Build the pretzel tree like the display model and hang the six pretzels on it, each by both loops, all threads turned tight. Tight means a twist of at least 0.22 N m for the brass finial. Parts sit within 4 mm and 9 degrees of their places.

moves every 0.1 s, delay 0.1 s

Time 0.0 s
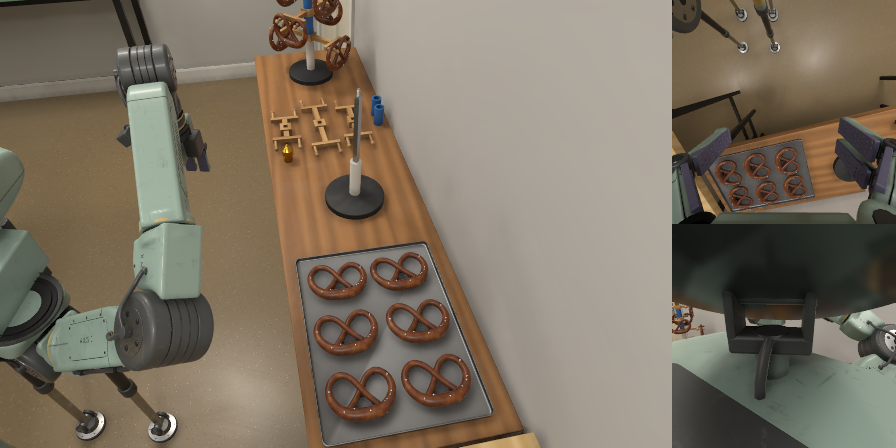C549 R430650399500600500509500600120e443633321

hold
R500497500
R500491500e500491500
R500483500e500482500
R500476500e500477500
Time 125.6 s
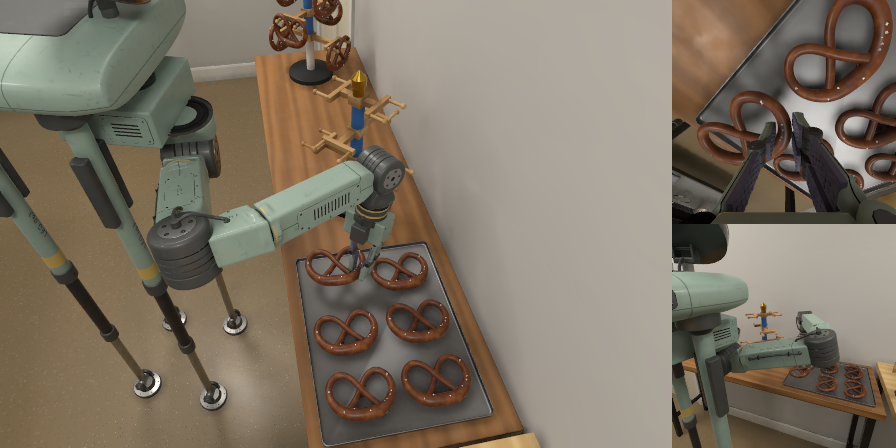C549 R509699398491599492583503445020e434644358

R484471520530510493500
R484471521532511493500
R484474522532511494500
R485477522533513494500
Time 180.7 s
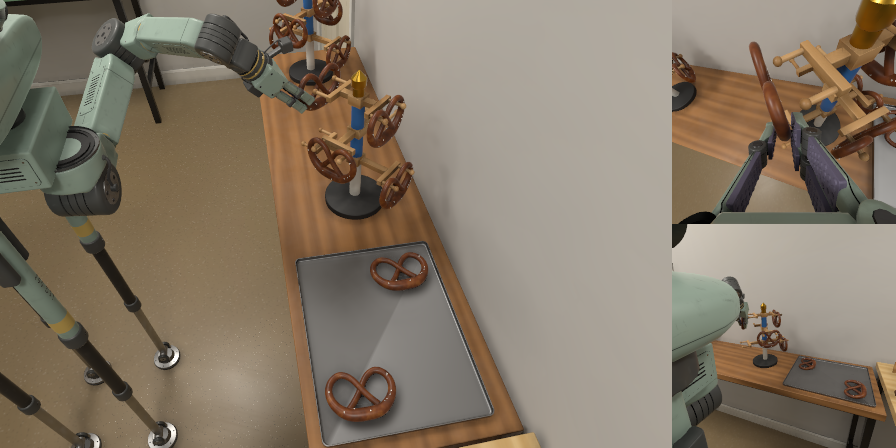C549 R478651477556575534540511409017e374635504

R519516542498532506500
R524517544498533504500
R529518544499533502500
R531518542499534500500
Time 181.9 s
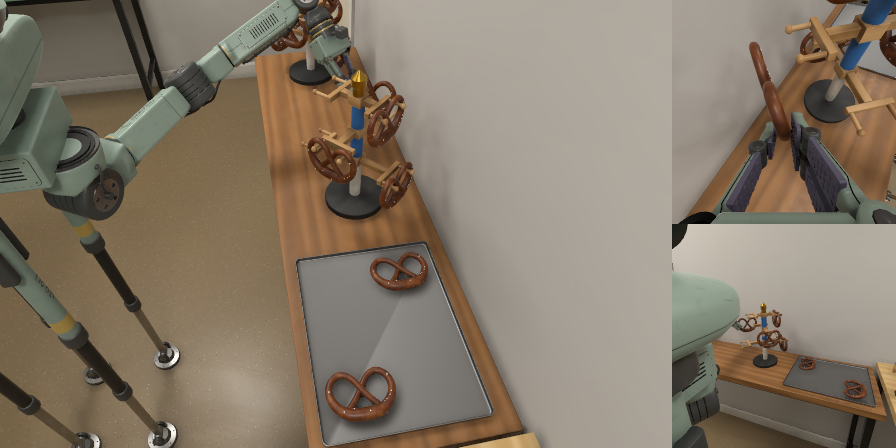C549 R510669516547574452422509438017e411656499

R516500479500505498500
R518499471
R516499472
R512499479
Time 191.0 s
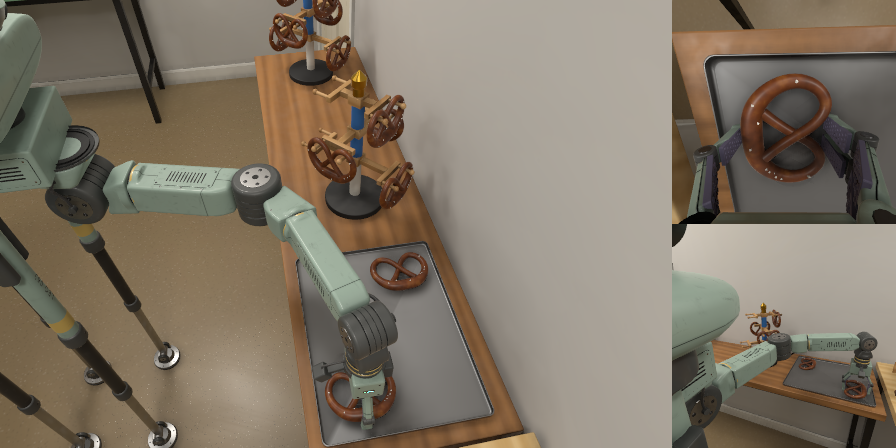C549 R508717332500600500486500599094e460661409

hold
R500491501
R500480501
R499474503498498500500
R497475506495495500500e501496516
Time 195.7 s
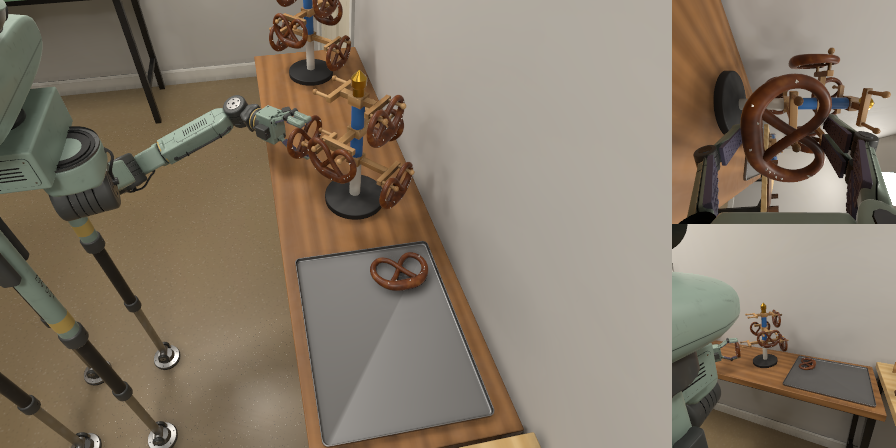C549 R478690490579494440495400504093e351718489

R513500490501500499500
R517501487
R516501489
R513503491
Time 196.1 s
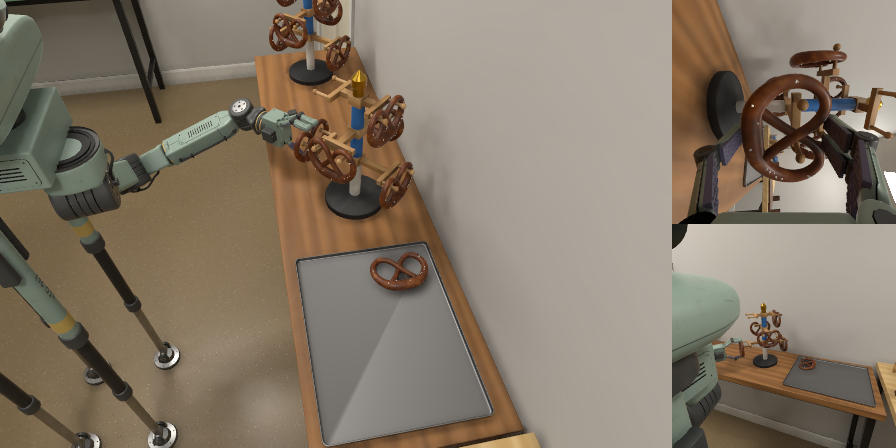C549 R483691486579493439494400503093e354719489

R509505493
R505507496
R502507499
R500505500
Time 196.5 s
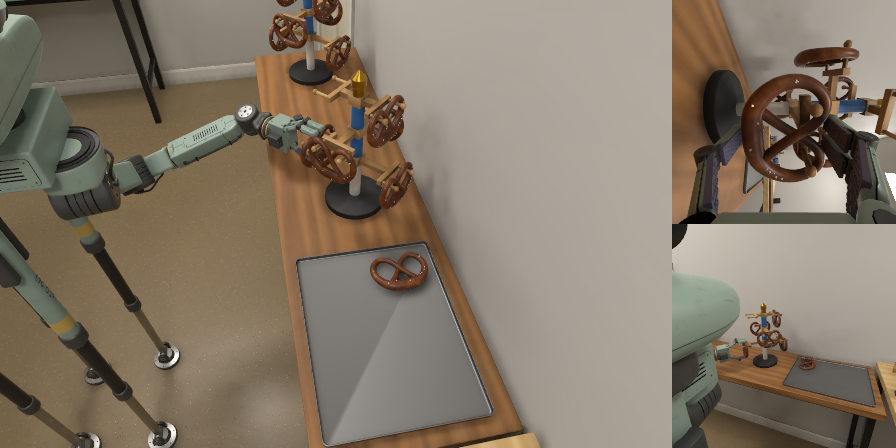C549 R487693484579493439494400503093e357720489

hold
hold
hold
R500500500500500500513
hold
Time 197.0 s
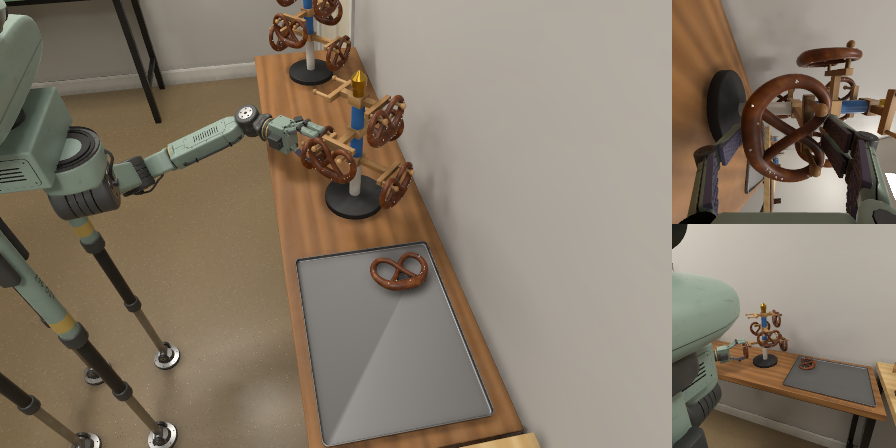C549 R487694484579493440494400503094e357720489

hold
hold
hold
hold
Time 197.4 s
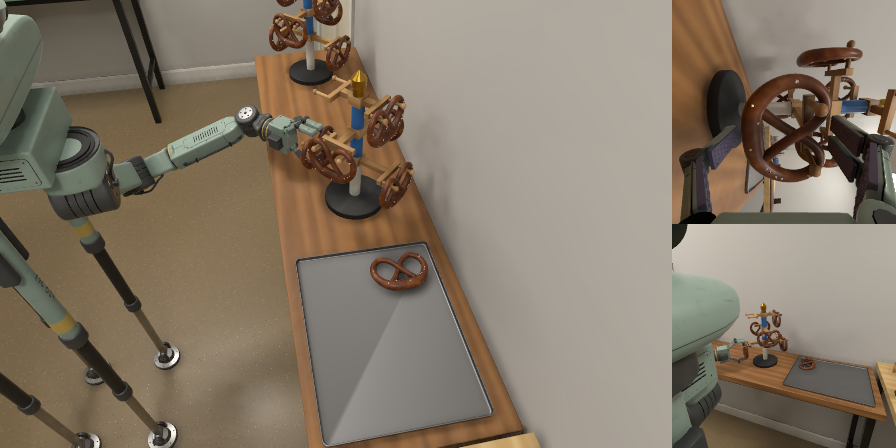C549 R487694484579493440494400503107e357720489

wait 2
R492501506
R484501512
R478500511503500500500
R477499503506501501460
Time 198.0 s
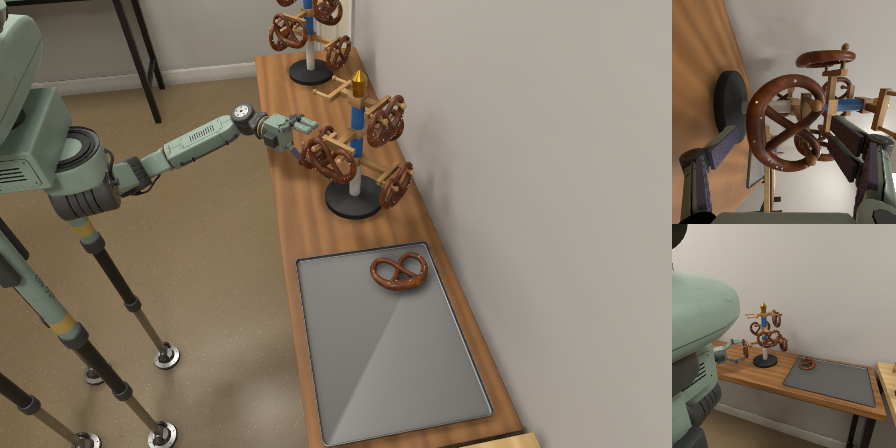C549 R481694487580494440494400502107e353720488

R472496491513502503460
R468493479520503505460
R470492466526504505460e467467510
R475493456530506504460
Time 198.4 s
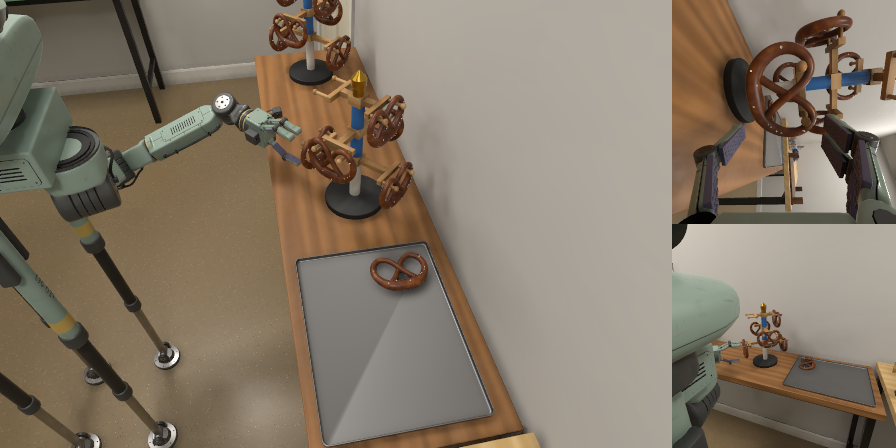C549 R469691479577515438499403475085e340711490

R485494449532508502460
R494494444534510501460
R504496442533511501460
R511498442533512501500
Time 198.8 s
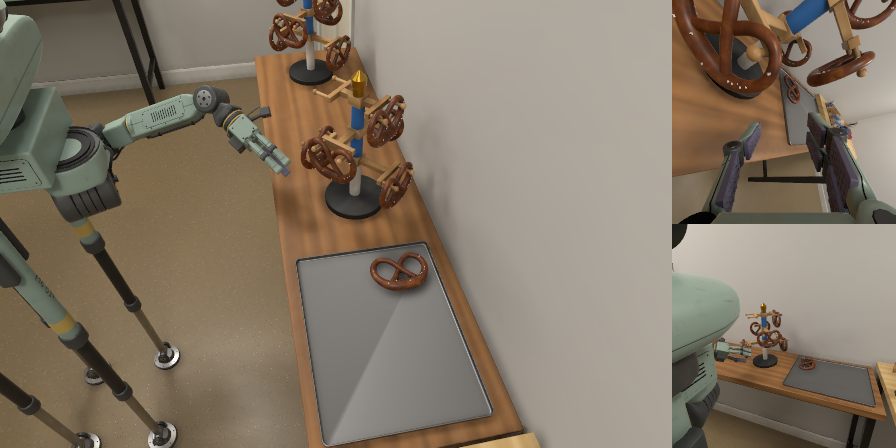C549 R465689456569546444495426433049e339691499

R517500444531512501500
R523501443531513501500
R528502446530513501500e583428513
R532503448530514502500e595430499
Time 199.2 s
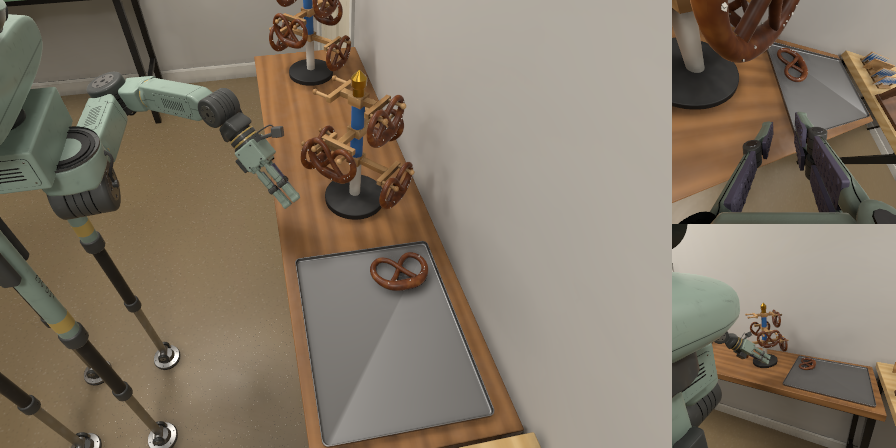C549 R473690435560568457482459411027e356668508

R535505451529514504500
R538507454529515505500
R542509457528516506500
R545511459528517508500e596479445
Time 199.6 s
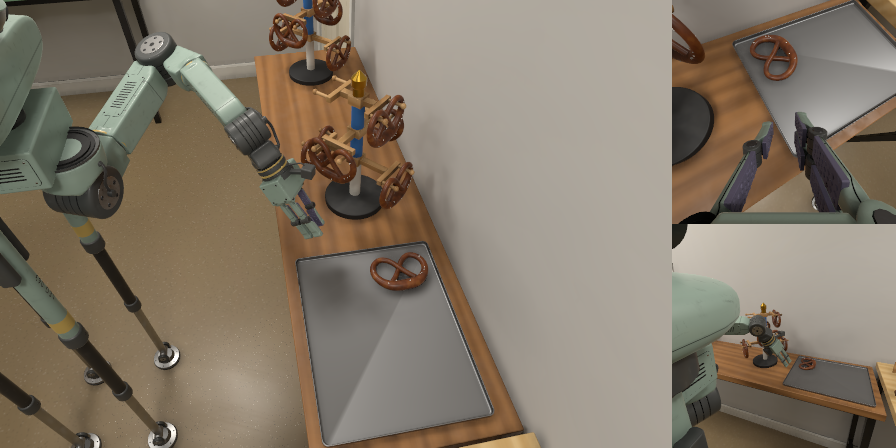C549 R487692415548585479463498407027e397640501

R547514463527519511500e589496439
R547517469526519512500e577508436
R544517478523518512500e562515439
R540517483519517513500e549516443
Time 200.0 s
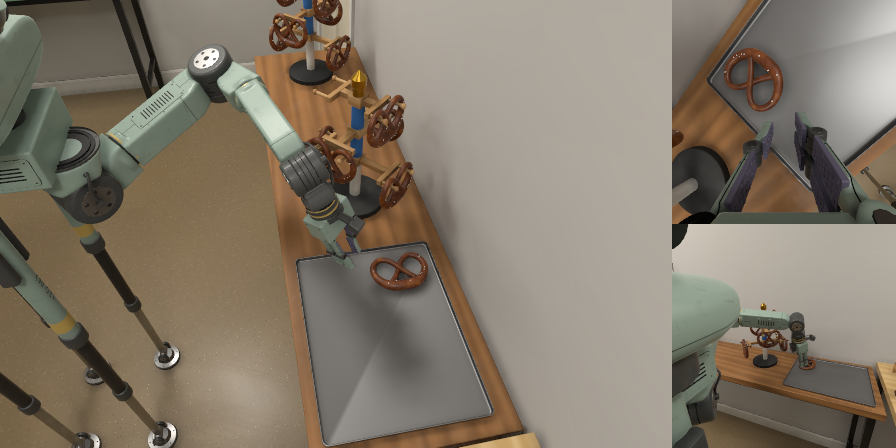C549 R507698400532595503438523425027e433635476

R529515490513513511500
R517510496508508506500
R508505500504504503500
hold
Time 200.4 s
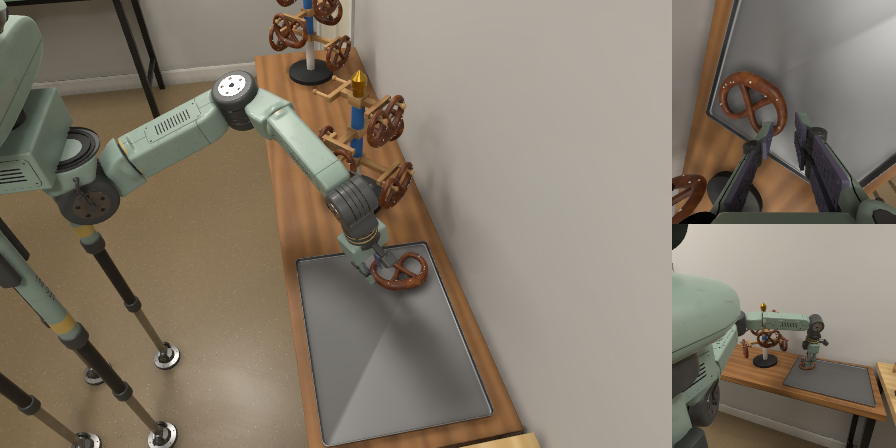C549 R517703396521597516423526442027e448640457

hold
hold
hold
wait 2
R502508502
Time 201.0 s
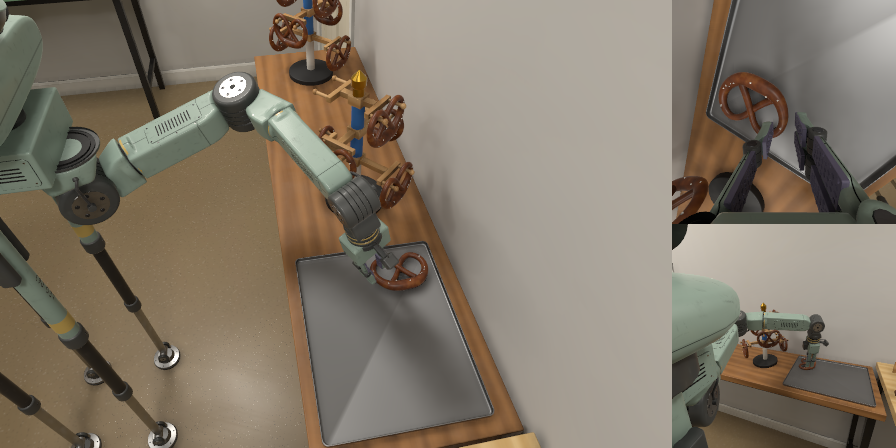C549 R517703396520597516423526442027e448640457

R504516503
R505520504500499500500
R505519503
R504515503
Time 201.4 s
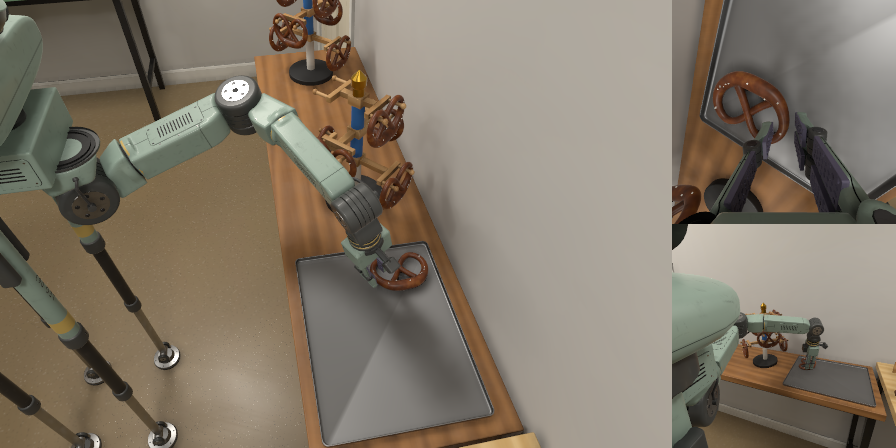C549 R519708397520597516423526441027e449643457

R503512502
R501506501
hold
hold
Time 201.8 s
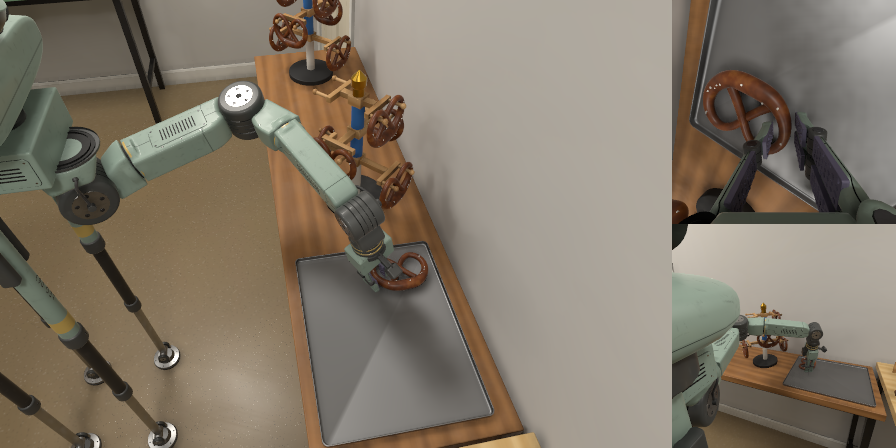C549 R520713398520597516423526441027e450646457

R500500500500500500487
hold
hold
hold
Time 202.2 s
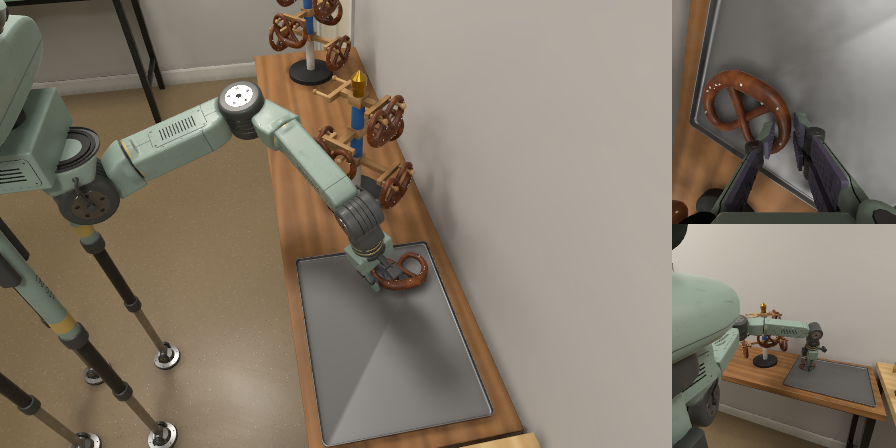C549 R520713398520597516423526441021e450646457

hold
hold
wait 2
R500489500
R499478500499500499500
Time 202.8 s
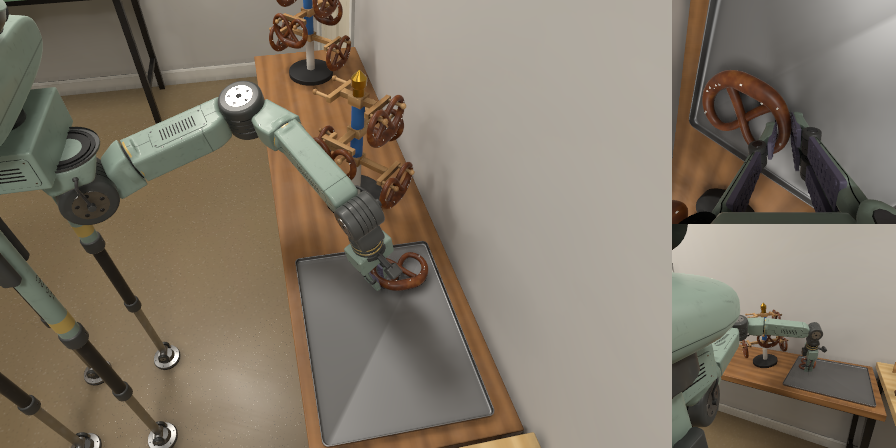C549 R520714398520597516423526441018e450646457

R495472499497496498500
R490473499494492498500
R482471499489486497500
R475470501484481497500
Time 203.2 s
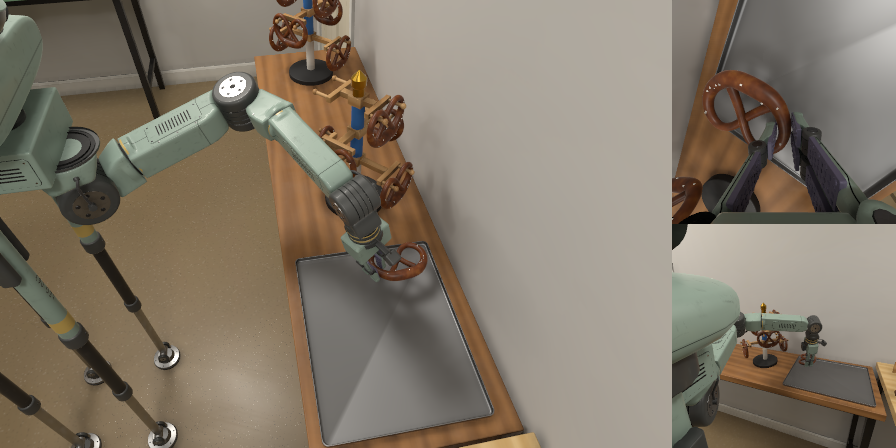C549 R517702398522597511429524434018e445639462

R469469505480477498500
R466468509478474501500
R465468513477473504500
R464469516477473506500
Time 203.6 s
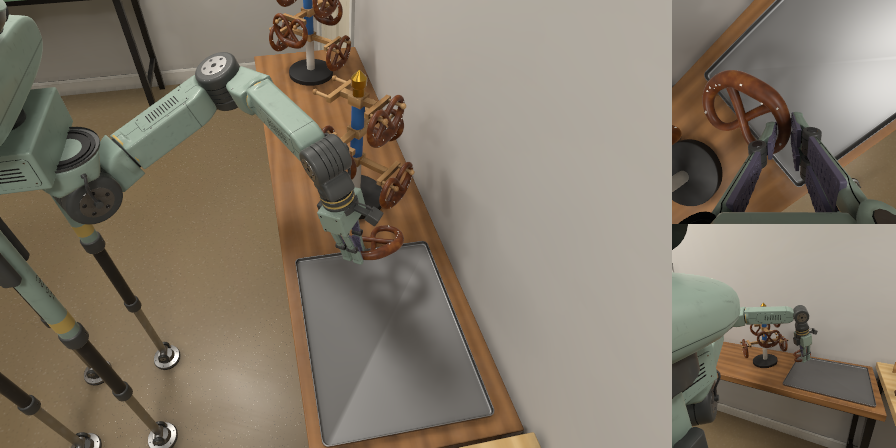C549 R506690400524597494453506412018e436637474

R465471520478474509500
R465473523478474511500
R467475526479474513500
R468475529479474514500
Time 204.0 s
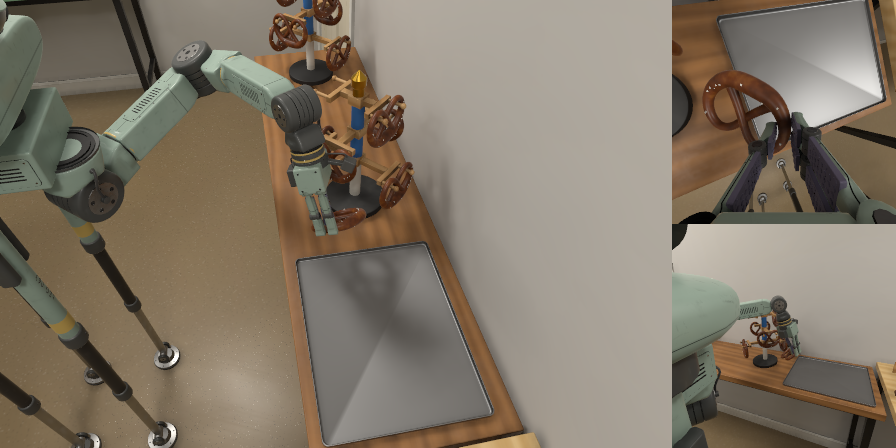C549 R491678408520594471490473404018e419640490

R470477531480474515500
R472479532481475515500
R473480534480475517500e456516519
R475480536480475517500e456517516
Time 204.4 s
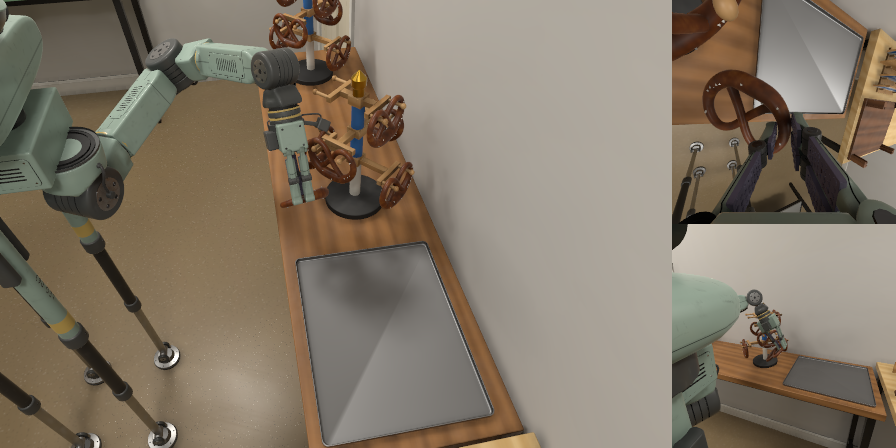C549 R478668420516586452533449420018e400644501

R478482538480475518500e456517513
R480484539481477518500
R483485540480477518500
R486486540480477517500
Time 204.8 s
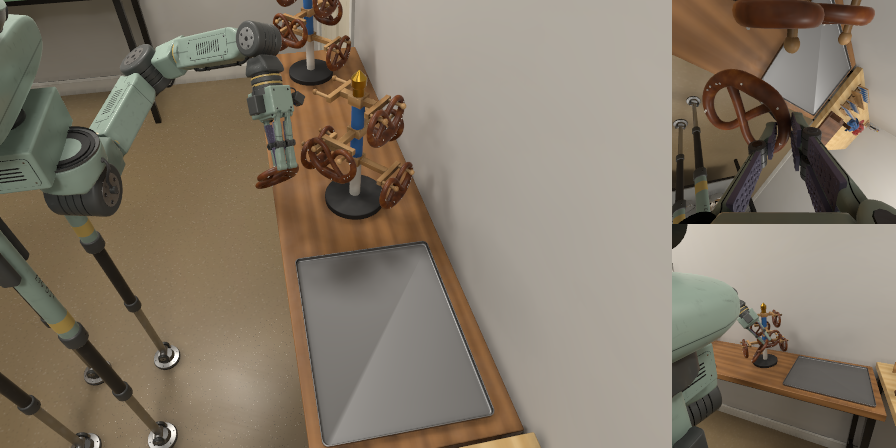C549 R467659438517572433573445459018e377652508

R489487542479477518500
R492488543478478517500
R497490543477479517500
R501491542477480516500
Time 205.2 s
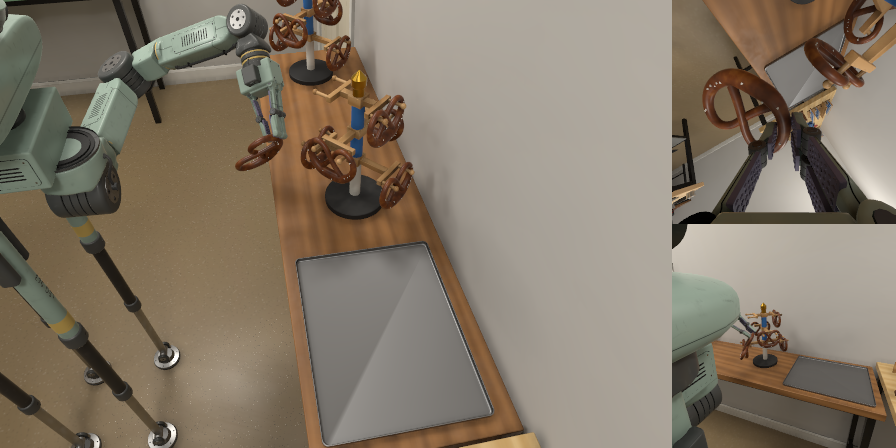C549 R464654453524557421591458498018e366656508

R506493542476481515500
R510494542475481514500
R517495542473482513500
R523497541472483512500
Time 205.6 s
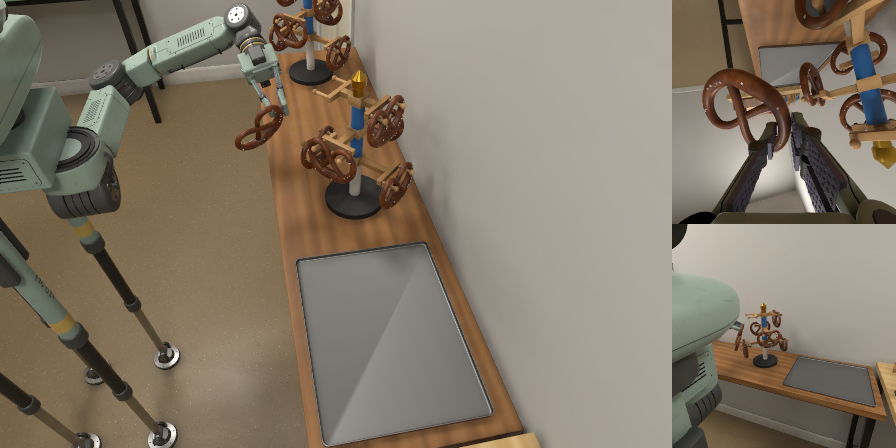C549 R466651472538534414593486535018e359662508

R532499540470485510500
R538501537470487508500
R543503532472489506500
R543503527475491504500
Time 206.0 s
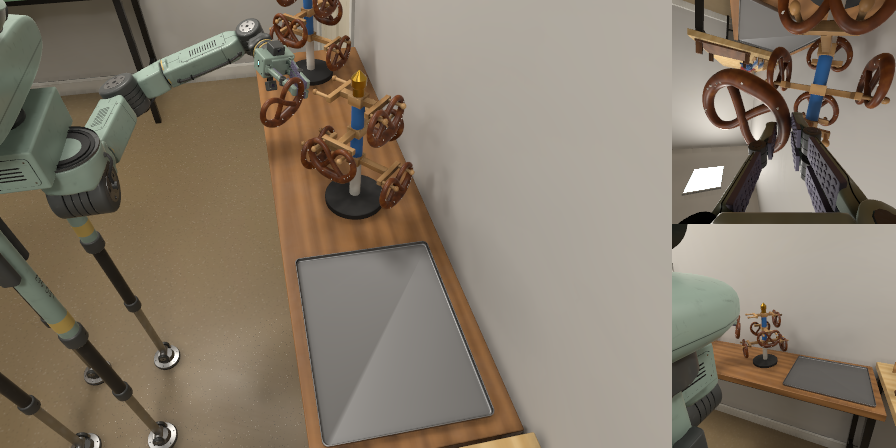C549 R478650489553504416582520553018e364671509

R533503517483494502500
R522502510489497501500
R510500503
R503499500499499500500
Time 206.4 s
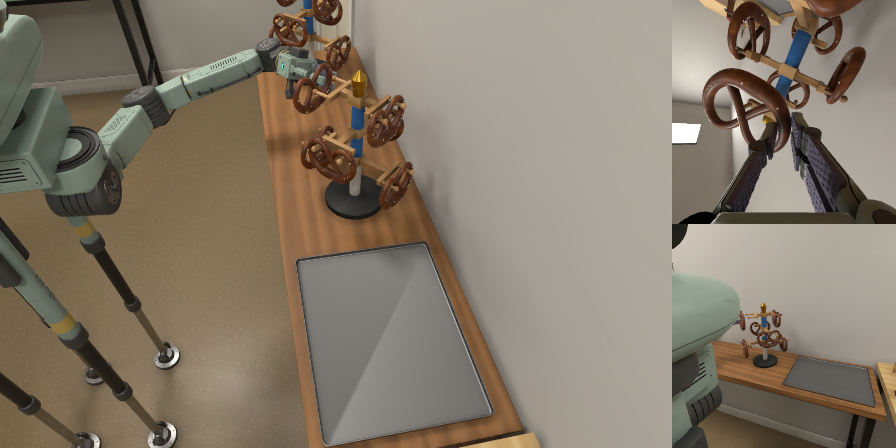C549 R492652497561484422577538552018e374678508

hold
R500500500
hold
hold
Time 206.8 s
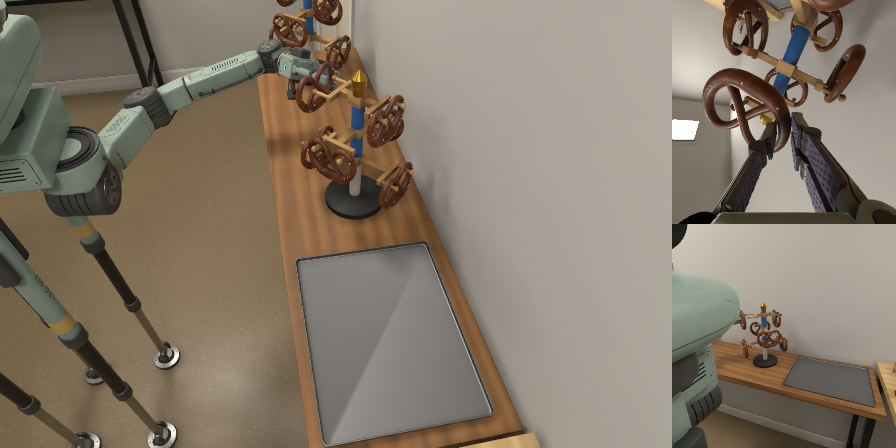C549 R493652497562483423576539552018e375679508

hold
R506499495499500501500
R513499490498500502500
R517499487498501502500
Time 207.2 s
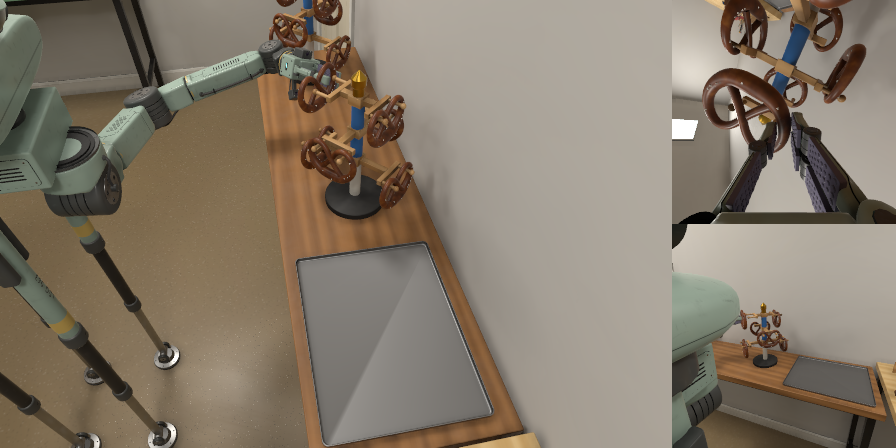C549 R495651496562483423576540552018e375679508

R516500488
R513503490
R510505493
R505506496
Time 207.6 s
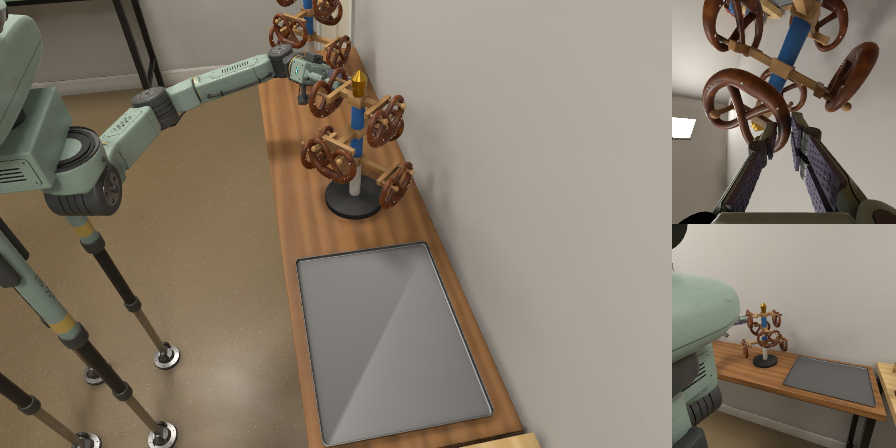C549 R501652491561483423576541551018e380678507

R502507499
R500505500
hold
hold
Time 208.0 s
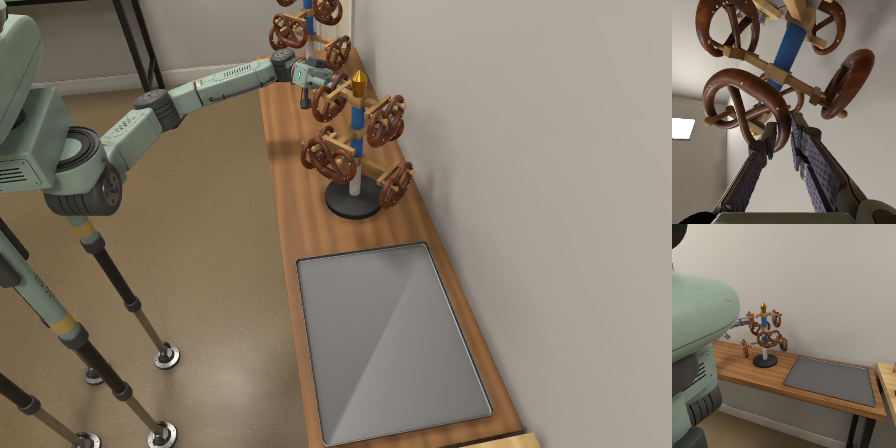C549 R502654491561483423575541551018e381680507

R500500500500500500513
hold
hold
hold
hold
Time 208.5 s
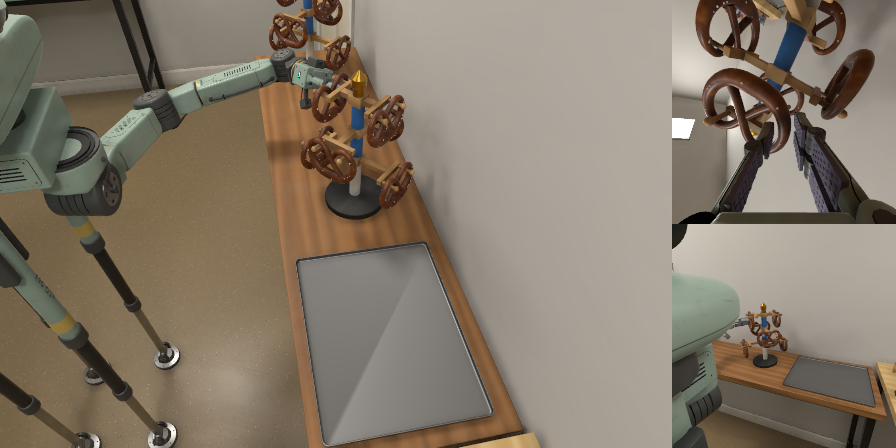C549 R502654491561483423575541551031e381680507

hold
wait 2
R494502507
R487503515500500500529
R480501523
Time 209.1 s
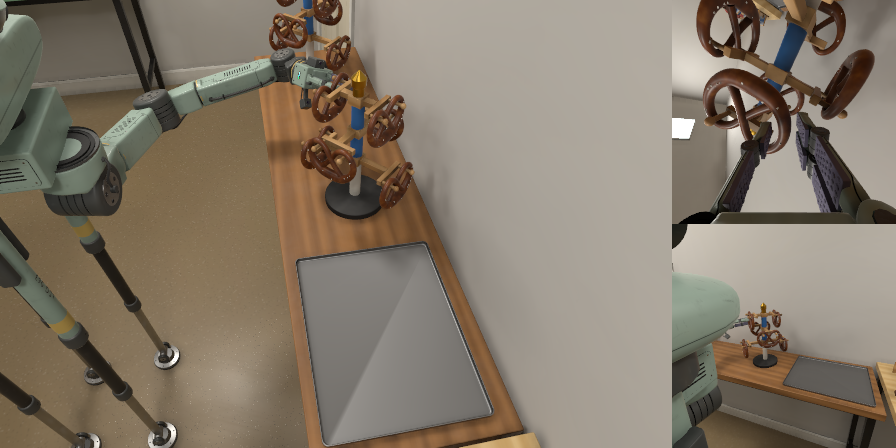C549 R501655491561483423576541551031e380680507

R476499526
R471496529
R470494529
R477494522
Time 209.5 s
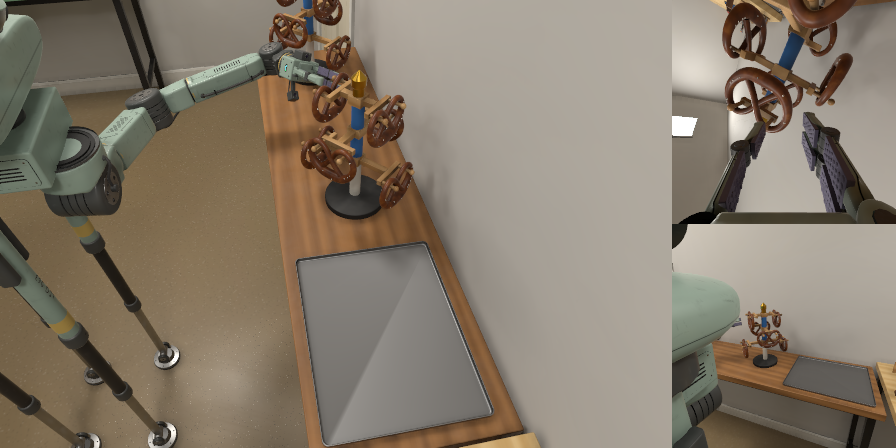C549 R491654502562483423575542551051e375679508

R486496513
R494498506
hold
hold
